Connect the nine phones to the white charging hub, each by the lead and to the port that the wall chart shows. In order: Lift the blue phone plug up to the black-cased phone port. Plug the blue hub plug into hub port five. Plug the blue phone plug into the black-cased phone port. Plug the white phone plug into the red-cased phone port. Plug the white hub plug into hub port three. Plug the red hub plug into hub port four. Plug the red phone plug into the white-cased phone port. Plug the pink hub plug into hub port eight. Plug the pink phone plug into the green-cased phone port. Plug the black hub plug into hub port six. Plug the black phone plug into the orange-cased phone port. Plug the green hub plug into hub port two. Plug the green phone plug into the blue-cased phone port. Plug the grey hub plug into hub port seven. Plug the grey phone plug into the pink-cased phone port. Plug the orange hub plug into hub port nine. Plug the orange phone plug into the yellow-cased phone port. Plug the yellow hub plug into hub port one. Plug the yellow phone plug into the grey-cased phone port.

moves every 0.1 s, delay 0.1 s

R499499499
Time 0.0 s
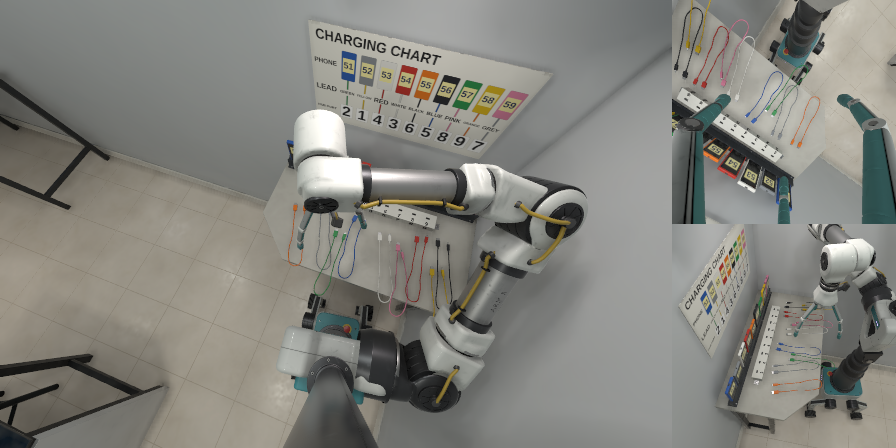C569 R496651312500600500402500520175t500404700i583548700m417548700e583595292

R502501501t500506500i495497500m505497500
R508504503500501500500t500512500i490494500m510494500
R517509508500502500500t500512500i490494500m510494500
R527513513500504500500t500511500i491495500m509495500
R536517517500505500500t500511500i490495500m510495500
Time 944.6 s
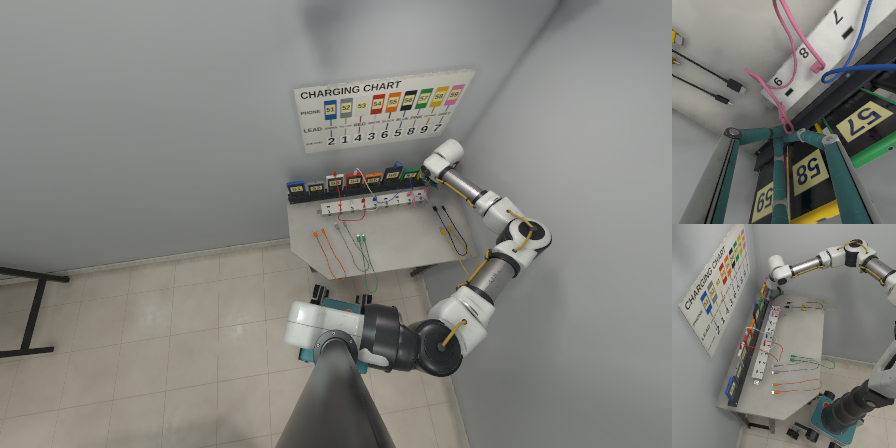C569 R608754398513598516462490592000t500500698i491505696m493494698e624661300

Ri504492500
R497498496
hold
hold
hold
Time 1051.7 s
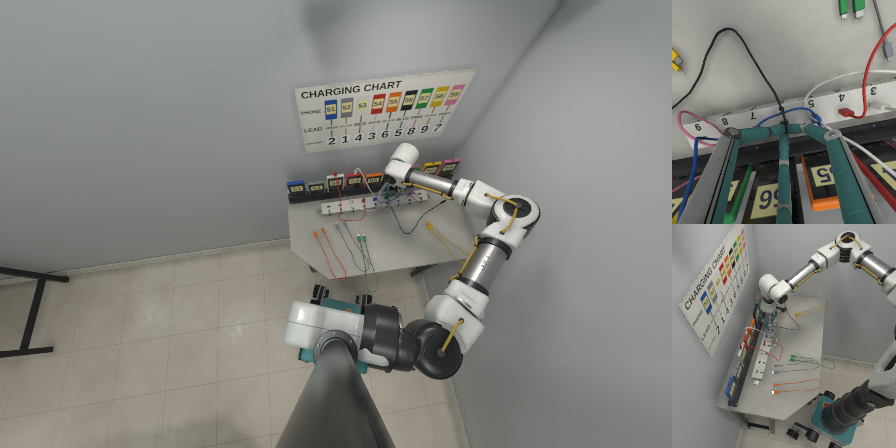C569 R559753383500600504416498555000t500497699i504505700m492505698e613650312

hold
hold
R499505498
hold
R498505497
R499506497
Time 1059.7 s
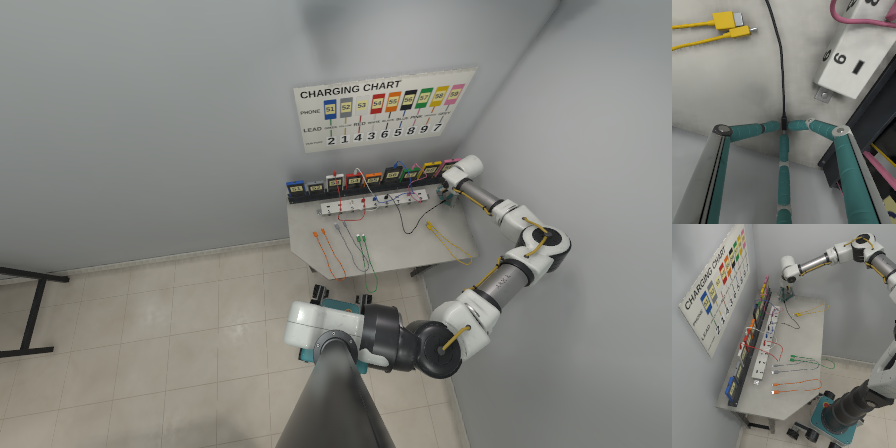C569 R628766383514599507499493600015t500486699i512507699m488507699e629657293

R498505499
hold
hold
Rm501499500
R499501499t500504500i497498500m500499500
hold
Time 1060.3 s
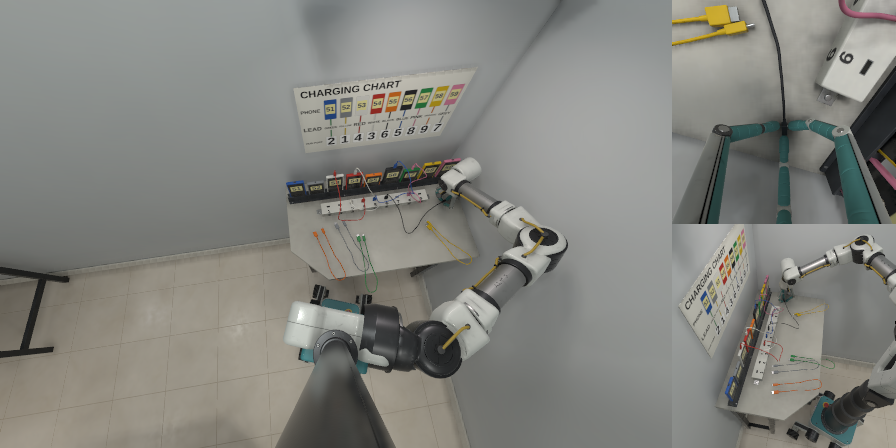C569 R629768383514599508499492600016t500486699i512507699m487508699e629658294

Rt500504500i496498500
Rt500501500i499500500m502499500
Rt500504499i494497498m508496498
Rt500508496i489493495m513493495
Rt500509496m513493495
Ri489493496m513493496
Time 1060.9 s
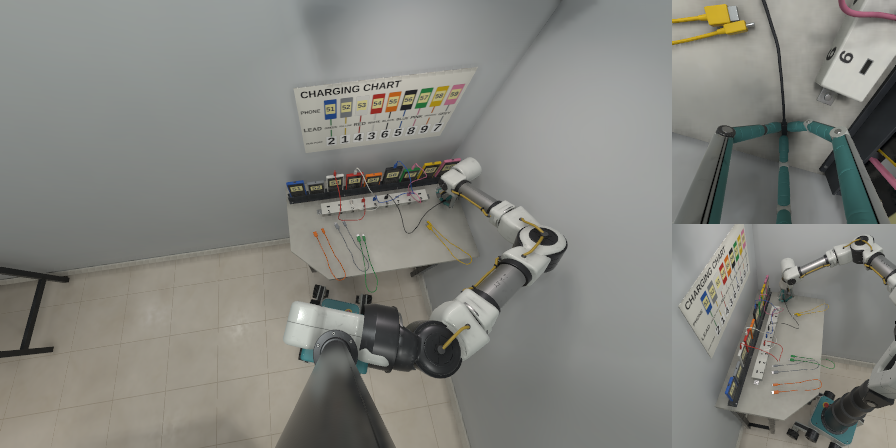C569 R629768383514599508499492600010t500490698i509506699m488507699e629658294

R498498498t500508498
R498495498
R498487498500500500500
R498478499e502490498
R498476499t500508497i489491495m505497498e502489498
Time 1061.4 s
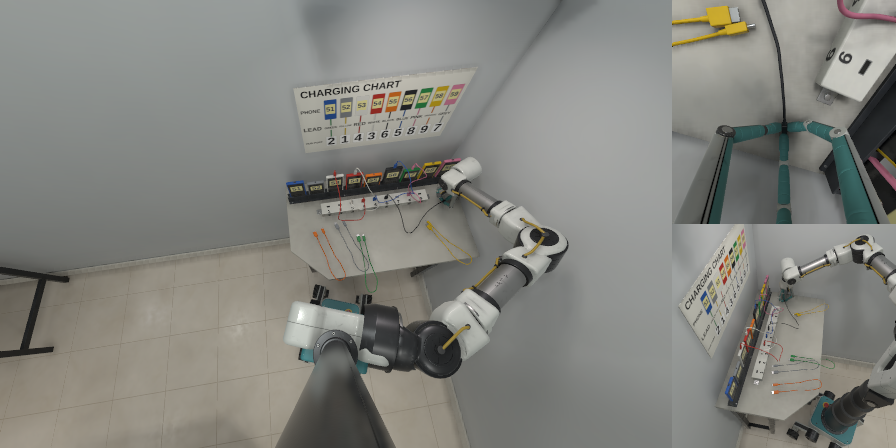C569 R629767383514599508499492600006t500491699i508506699m492505698e629657293

R499483499t500507498i492491496m501499499e501493499
Rt500505498i494491496m499501500e500498500
R499497499
Ri495490496
Rt500506498i496490497
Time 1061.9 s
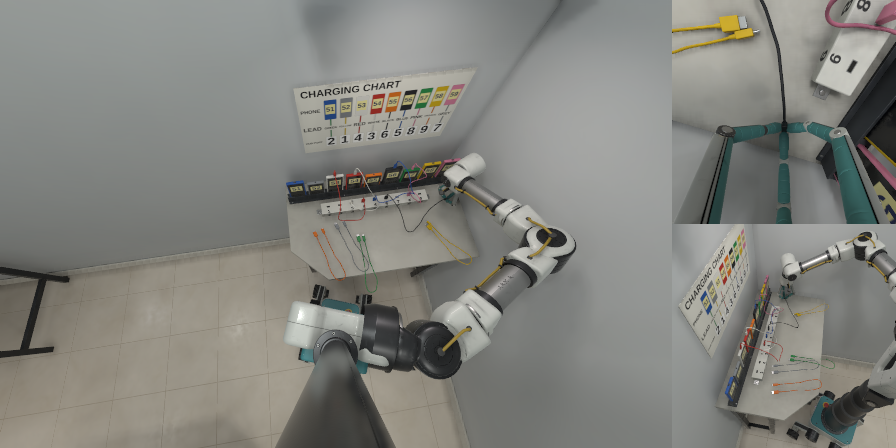C569 R628761383514599508499492600006t500490699i507506699m493504698e630654292

hold
hold
R494494492501496499500t500504499i497495499
R488490484502491498500t500503500i498496499
R482484473503486496500t500504499i497495498
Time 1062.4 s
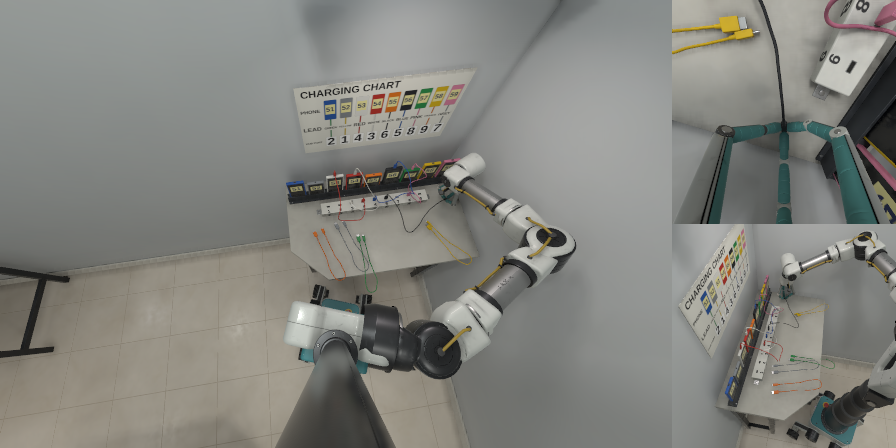C569 R628761382514599509496492600006t500490699i509506699m493504698e632653289

R478480467504483495500
R474480463505480494500
R471482462506478494500
R467487462507477495500e518498459
R463491463508476495500
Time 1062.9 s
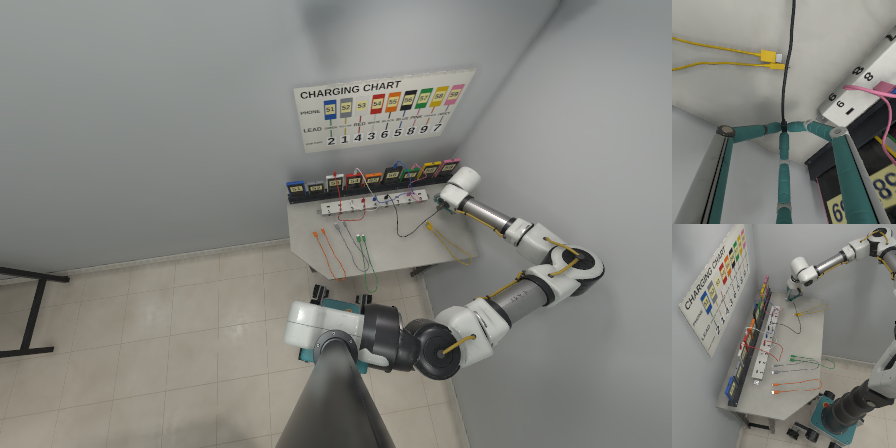C569 R619754370518597519472487595006t500490699i509506699m493505698e639651277

R462495465508476495500
R461498467509476494500e511518464
R461500473510475495500
R459501478511473495500
R458503487512472496500
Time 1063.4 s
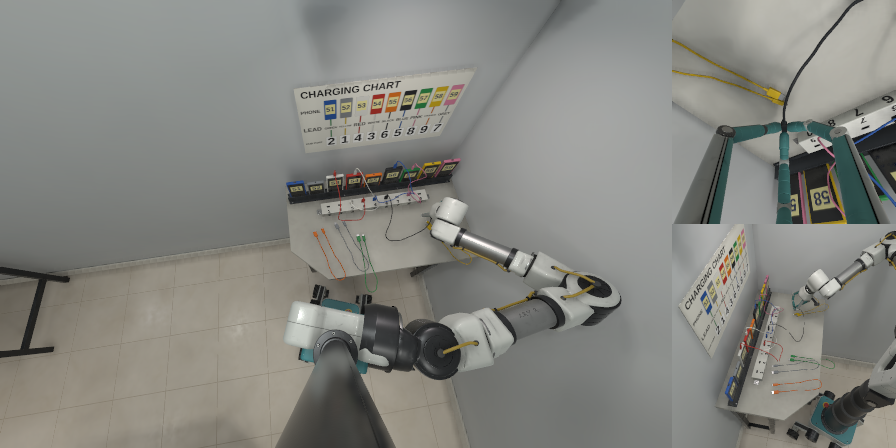C569 R604752357516591537439479576006t500490699i509506699m493505698e644655262

R457506494513472497500
R463509510513476498500e501519492
R471510523512481499500
R479510534510487500500
R484509538509491500500
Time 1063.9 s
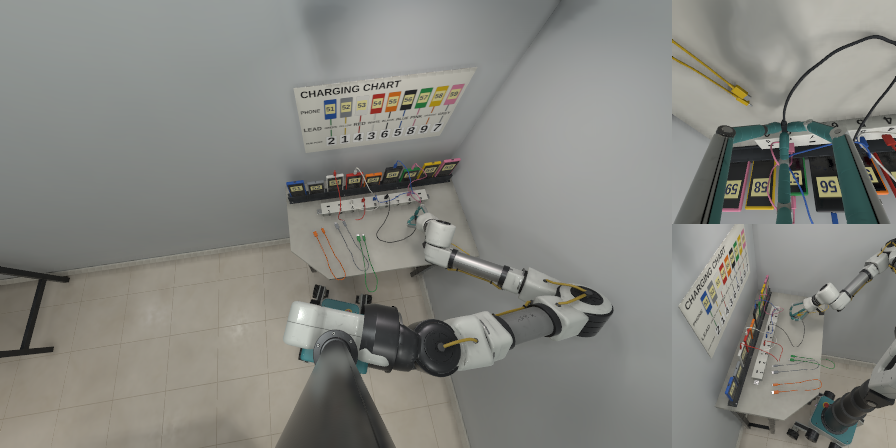C569 R586754361501581558414471542006t500490699i509506699m493505698e644663260

R488507540507495500500
R490506539506497500500
R492505537504499501500
R494505533503500501500
R496505523
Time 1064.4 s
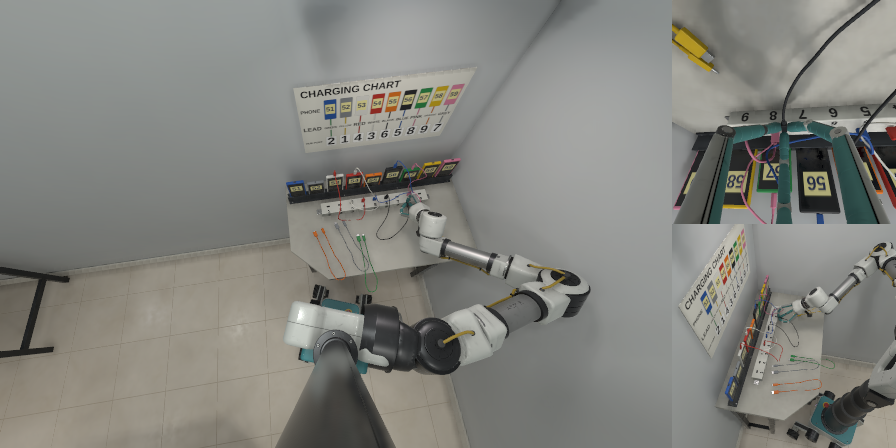C569 R581758378497576565411468533006t500490699i509506699m493505698e640668271

R497506513
R498506506501500500500i496497499m500499500
R499505502
R499503501
R499502500
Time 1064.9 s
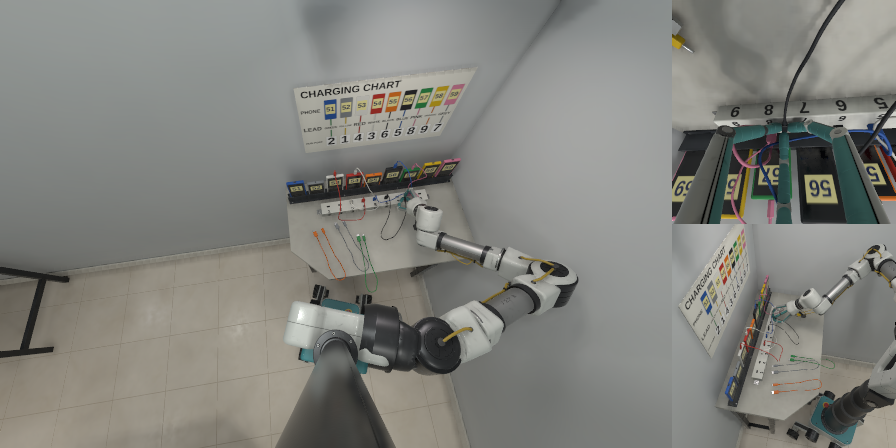C569 R580760383497575566412467533006t500491698i509507699m493504698e639669274

hold
Ri495494498m502499500
Rt500504499i494494497m503498499
Ri493493497m504498499
Rt500505499m504498498
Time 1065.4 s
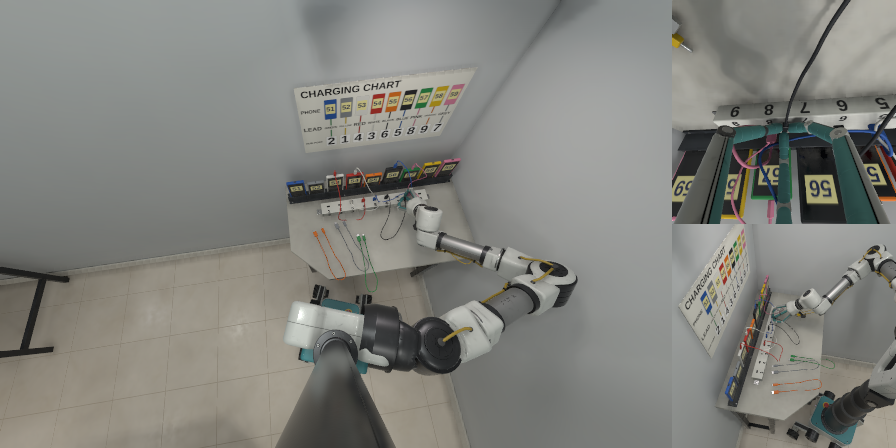C569 R581760384497575566412467533005t500492698i508508699m493504698e639670274

hold
hold
Ri493492497
R499499500500500500500
hold
hold
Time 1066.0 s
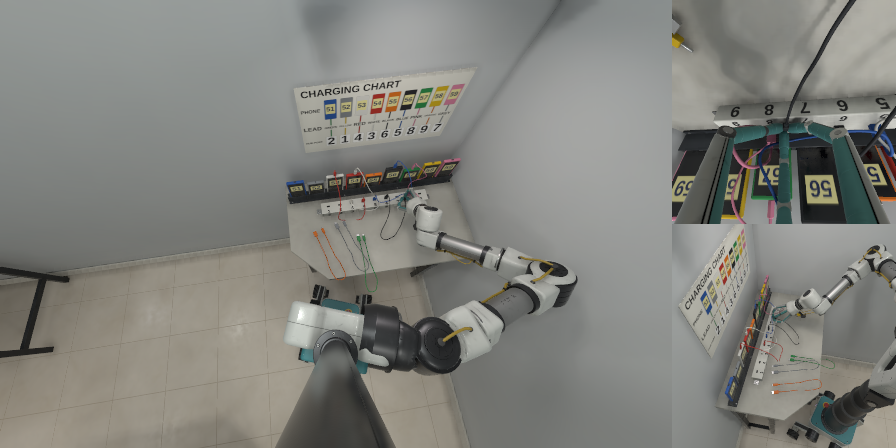C569 R581760384497575566412467533004t500492698i508508699m495503697e639670274

R499499499
hold
hold
hold
hold
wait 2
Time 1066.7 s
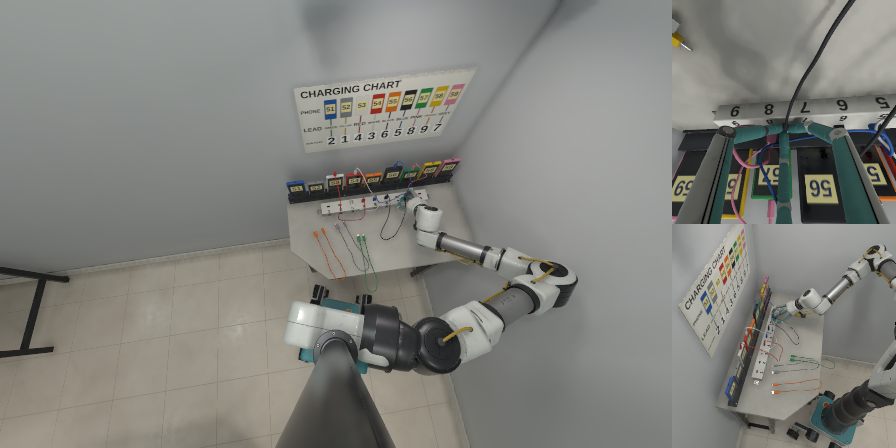C569 R581760383497575566412467533004t500492698i508508699m495503697e639670274

Rt500501499i497495498m499500500
R499499500t500495501i503499500m494503502
Rt500491501i507501500m491505502
Rt500491501i507501500m492505502
Rt500491501i506501500
Rt500492502i505500501
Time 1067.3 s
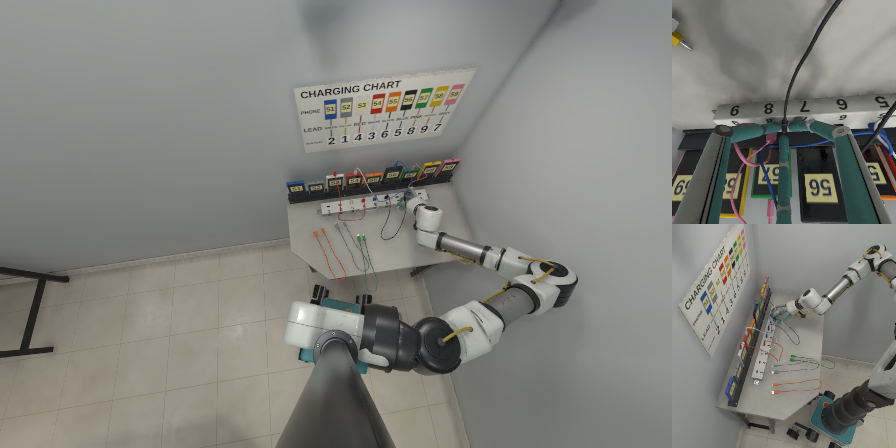C569 R581760384497575566412467533016t500487698i512508699m487508699e639669274

Rt500493502
R500501498t500493502i504500501
R500501496t500493502i504500501
R500501492501500500500
R500502488505500500500t500493502i504500501
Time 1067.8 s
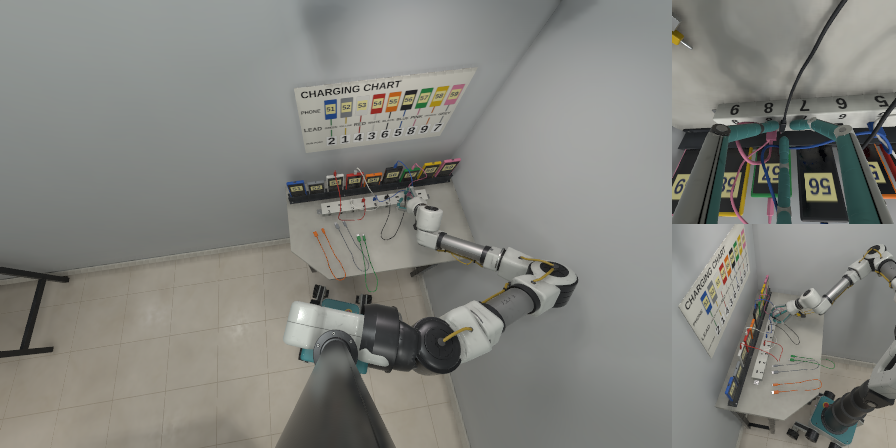C569 R581759383497574567412467533021t500484699i515509699m485509699e640669273

R500503485508500500500t500494502
R500504483509500500500
R499504483509500501500t500502500i496497499m505497499
R499505484509500501500t500508497i489494496m510494496
R499503487509500501500t500501499i501499500m499500500
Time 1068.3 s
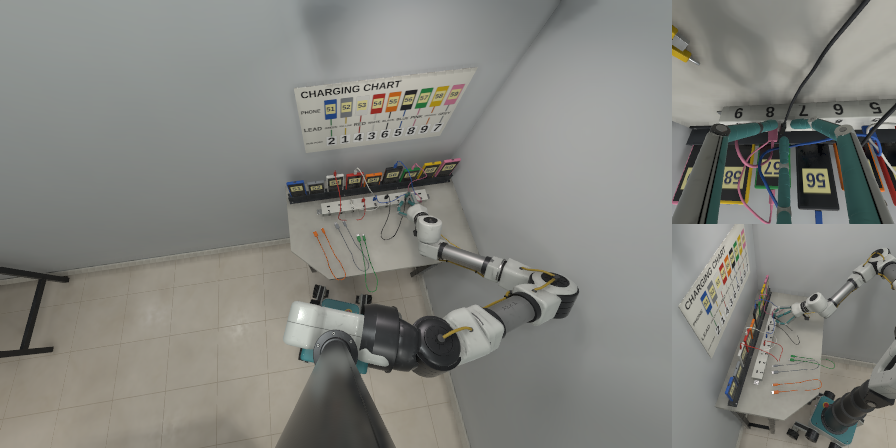C569 R581760378497567574412463529017t500483700i512508698m488507699e641675265

Rt500498501
R498498496
hold
hold
hold
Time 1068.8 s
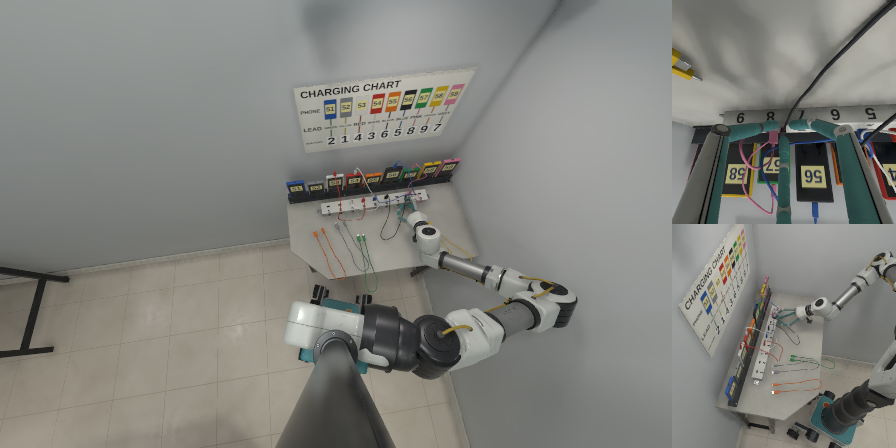C569 R581760376496562579412461526020t500483700i514508699m486508699e641677262

R498499499501501500500t500503500i498499501m502499501
R498500498503503500500t500508497i492496497m508495497
R497501498505505500500t500502500i499500500m501499500
R496501497506506500500i500501501m500500501
R496501498506506500500
R496501498506506500500
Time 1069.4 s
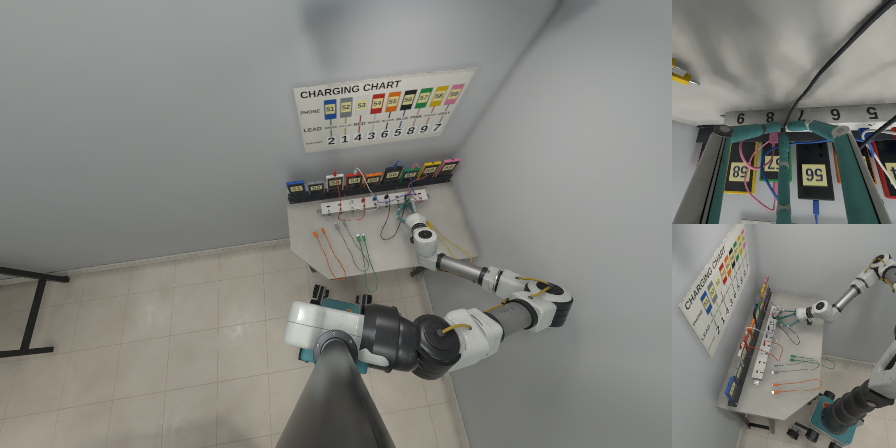C569 R580760375500557582413459529015t500486700i512507699m488507700e640681262

R497503499505504499500
R498504500
R499504500
R500503500
hold
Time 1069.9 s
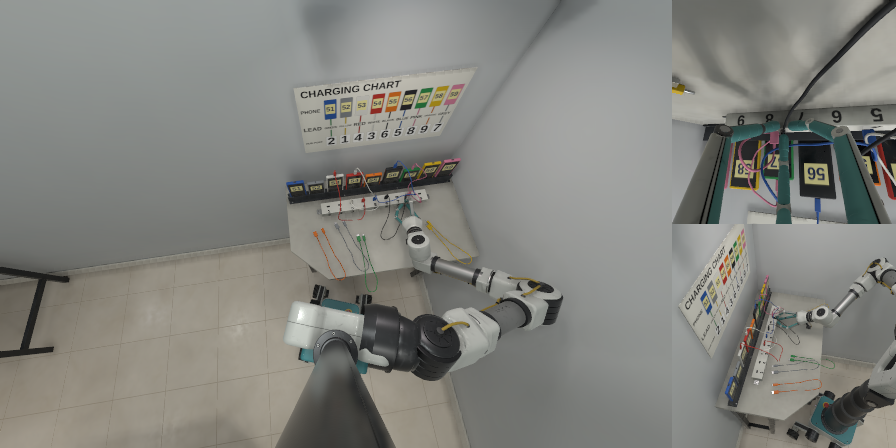C569 R580762376505553585415458531015t500486700i512507700m488506700e639684263

hold
hold
R498499500
R498499501t500503500i498498500m503498500
Rt500506500i496497500m505497500
Ri496497500m505497500
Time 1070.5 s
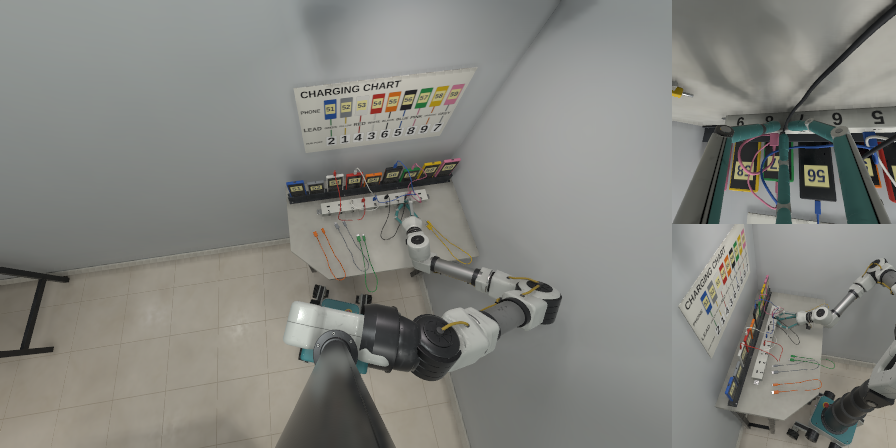C569 R580762376504553585415458531011t500488700i511506700m490505700e639685263

Rt500506500i495498500m506497500
Rt500506500i495498500m506497499
Rt500506500i495498500m507496499
Rt500507499i494497499m508495498
Rt500503499i493497499m504498498
R499500501
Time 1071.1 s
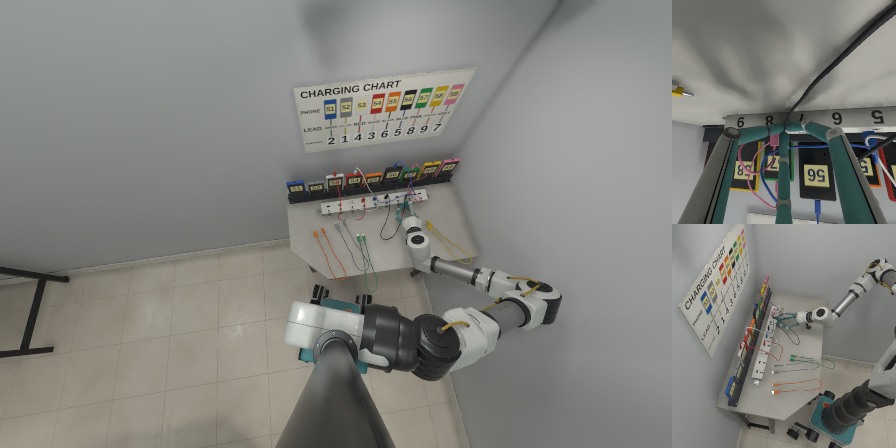C569 R580762376504553585415458531003t500494701i508504701m492505702e639685264

Rt500507497i494497497m508495496
Rt500511496i489495495m513492495
Rt500515494i484492493m518489492
hold
hold
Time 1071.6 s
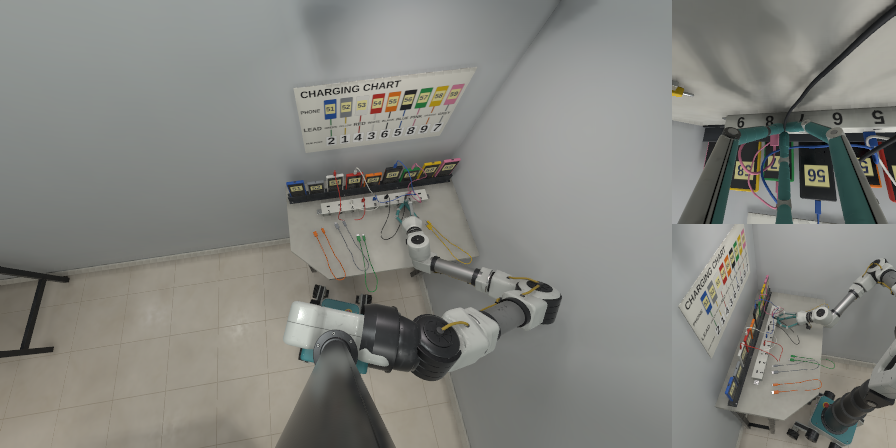C569 R580762376505553585415458531002t500494700i507504700m493505701e639685264

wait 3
R499498500
R499496499
R499493497498501501500
R499490495494501501500
R500487493488501501500t500511496i489493496m512492495e507478500
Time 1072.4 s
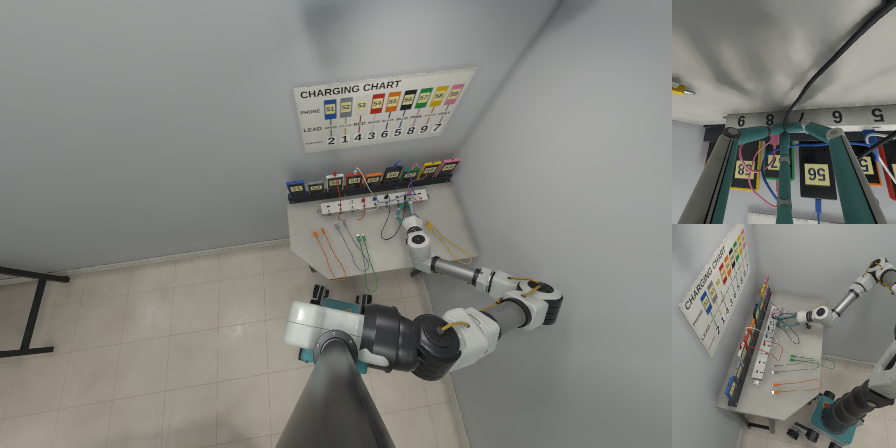C569 R580761375505554584415458532001t500495700i507504700m494505701e639684263

R501485492483500501500t500508497i492495497m509494496
R501483491479500501500
R501483491477500501500t500509497i491495497m510493496
R500485491479500501500
R499489493483500500500t500510496i490494496m511492495
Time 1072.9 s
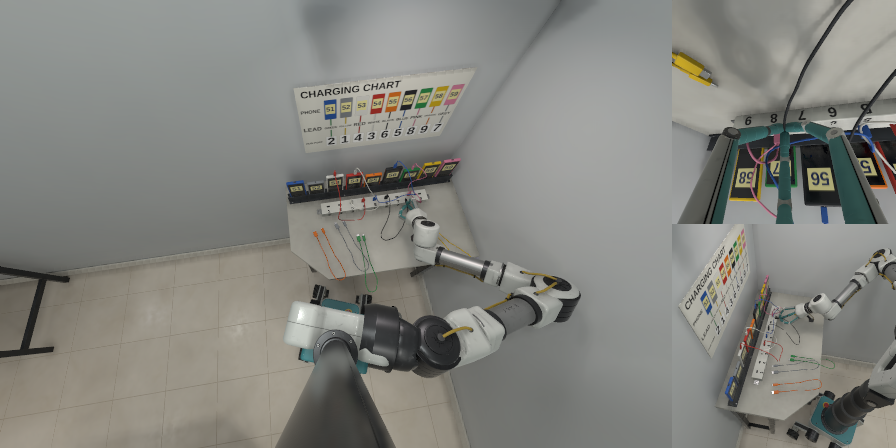C569 R581757371504574567416466542001t500494700i507504700m494505701e641674265

R499493495489500500500t500511496i489493496m512492495
Rt500509497i492495497m509493496
hold
hold
hold
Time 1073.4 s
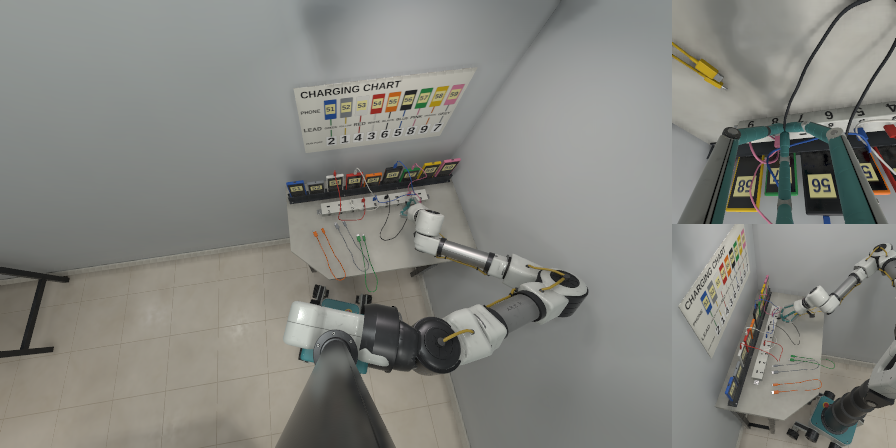C569 R581755369503582557416472546001t500494700i507504700m494505701e641668268

R496489498497501500500i491494497m510493496
R493479496494501500500t500510497
R489466495490502501500i490494496e499476511
R485461494487502501500e497472516
R479456499485503501500t500510496i489493496m511492495e491468528
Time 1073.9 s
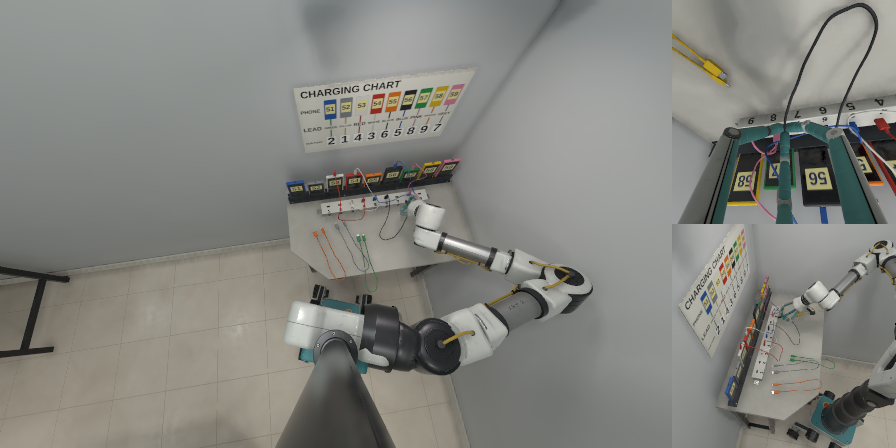C569 R579748368503586551417474549001t500494701i507504700m494505701e641665270

R472455504484504501500t500511495i488492495m513491494e484466539
R464454512483505501500t500510496i489493496m511492495
R459456517483505502500t500512496i488493495m513491494
R457461522483505502500t500513495i486492494m514490493
R457469525485504502500t500510496i490494496m510493495
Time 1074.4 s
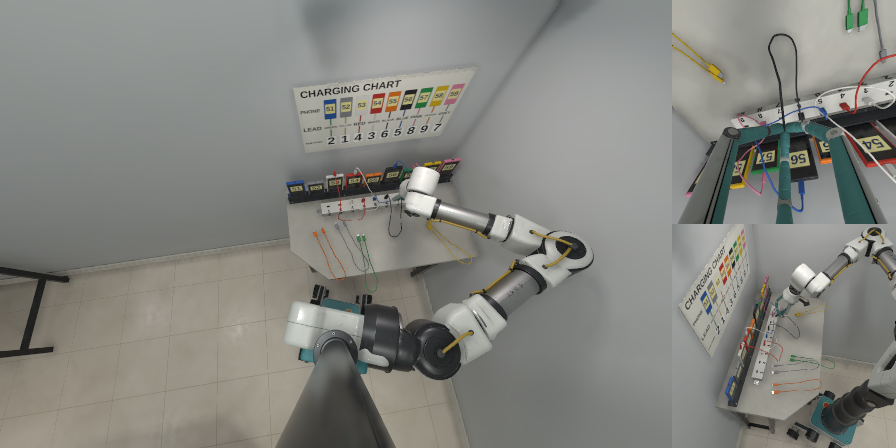C569 R566730370504596529421485559001t500494701i507504700m495505701e633650287

R459479529487504502500
R460489531489503501500t500510497
R464497532491503501500e458495540
R467502529493502501500m510492496
R476505524495502501500
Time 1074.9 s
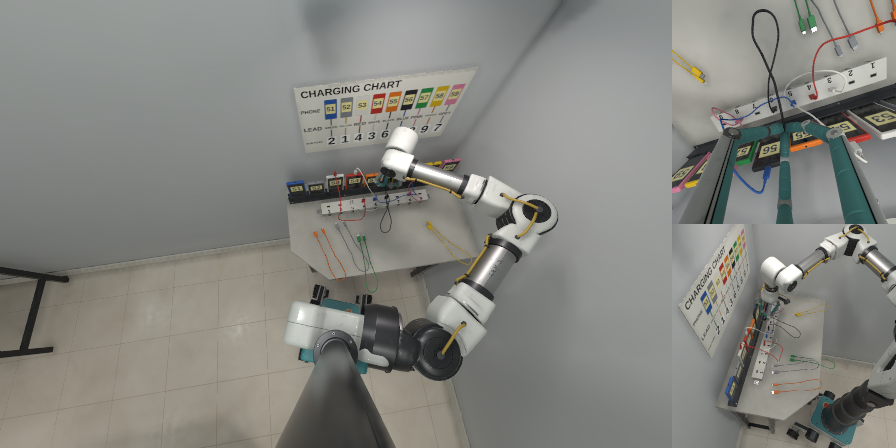C569 R550724381503599511424495565001t500495701i507504700m494505701e615643308

R484508517497501501500
R492507514
R495503514
R496499514
R496498514
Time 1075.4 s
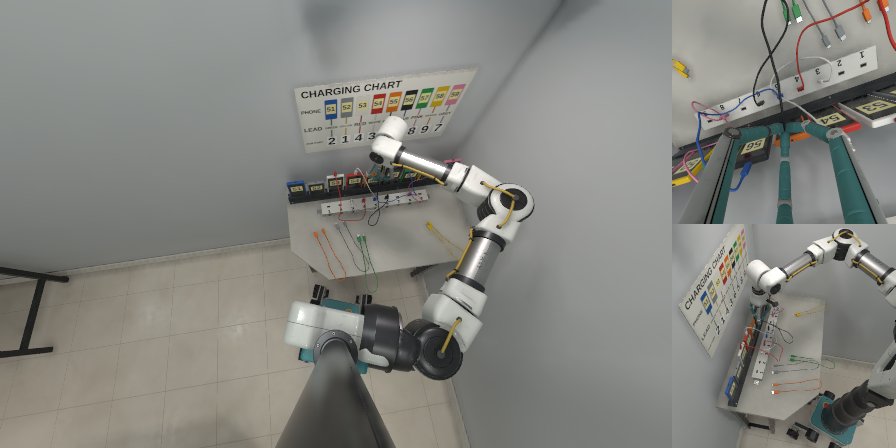C569 R545727389502600507425497566001t500495701i507504700m494505701e606644316

R496498513
R497497512
R497496511
R497496510
R497496509
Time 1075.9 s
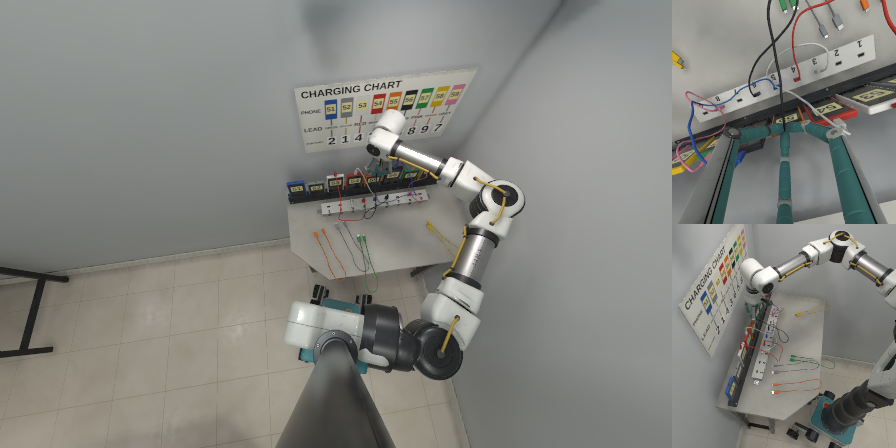C569 R544726395502600507425497566001t500495701i507504700m494505701e601645319

R497497508
R497497506
R497497505
hold
R499498501
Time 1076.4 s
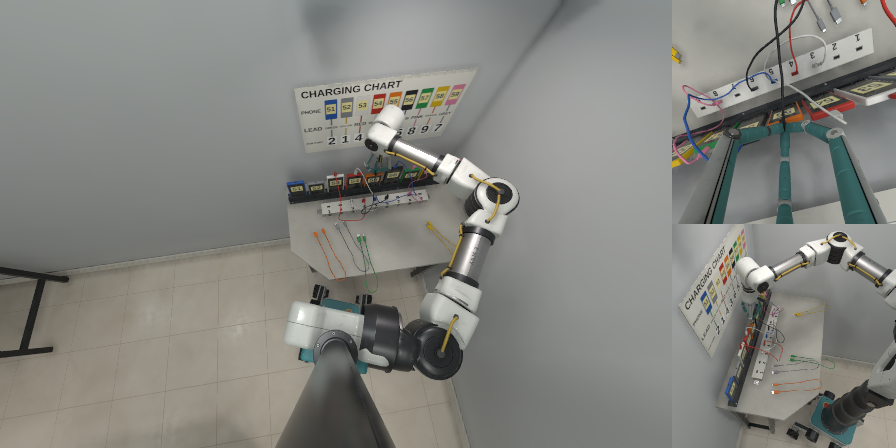C569 R543725398502600507425497566001t500495701i507504700m495505701e598645321

hold
hold
R499499496
R499499494
R499499490
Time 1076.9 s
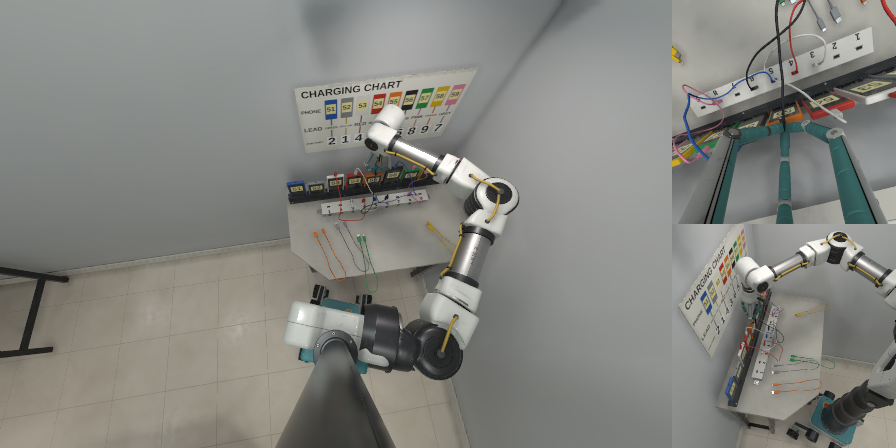C569 R543725398502600507425497566001t500495701i507504700m495505701e598645321

R499499490
R497499491
R494499495e500499500
R494499500e495497503
R494499505
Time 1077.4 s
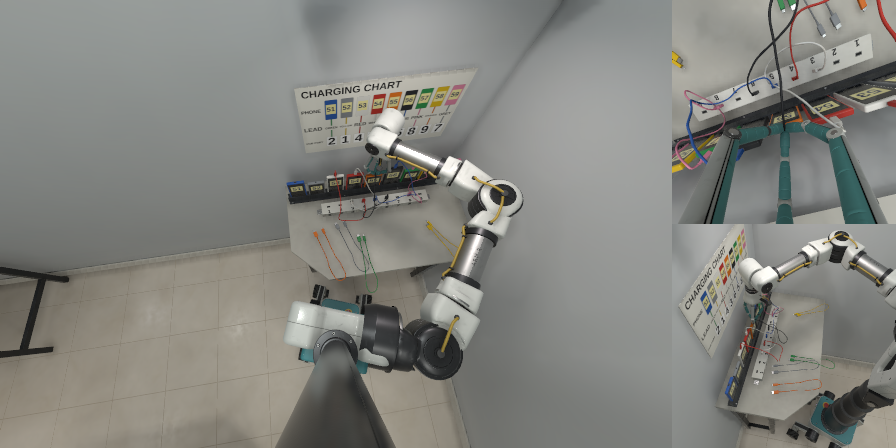C569 R542726395502600507425496566001t500495701i507504700m495505701e600645320

R496499507
R497498507
R498498504
hold
R499499500
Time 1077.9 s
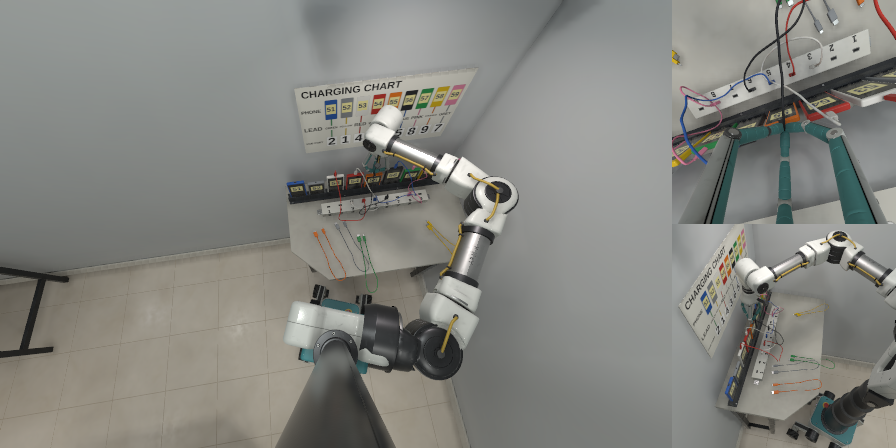C569 R541725398502600507425497566001t500495701i507504700m495505701e598644321

hold
hold
hold
hold
hold
R498499497
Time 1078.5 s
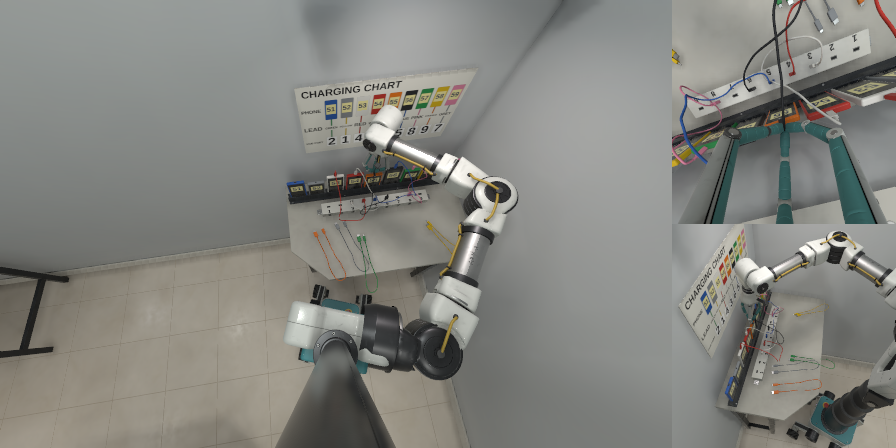C569 R541725398502600507425496566001t500495701i507504700m495505701e598645321

R498499495
R499499493
R499498492
R498498494
R497497497
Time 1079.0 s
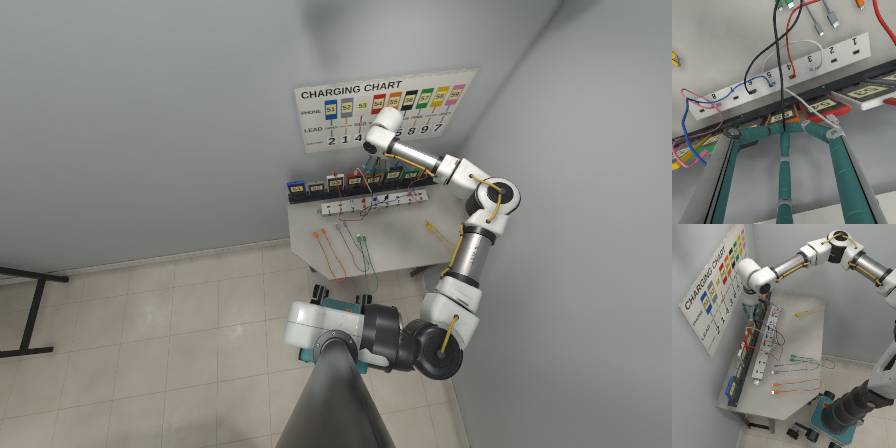C569 R541725396502600507425496566001t500495701i507504700m495505701e599644320

R497498501
R497498504
R497498506
R497498507
R497498506
